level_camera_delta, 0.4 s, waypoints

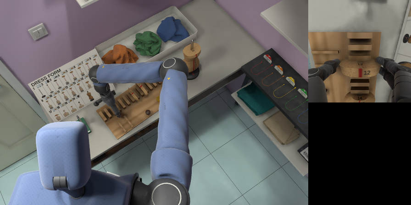R -330 1611 797, 5 100 3, -55 0 83, 103, tips 0 -67 177, 15 56 178, -15 62 178. Base. Camera 1668, -5 89 45, 100 5 0

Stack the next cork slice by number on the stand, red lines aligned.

R500489500500500500485t500507500i500498500m500489500 B500500500
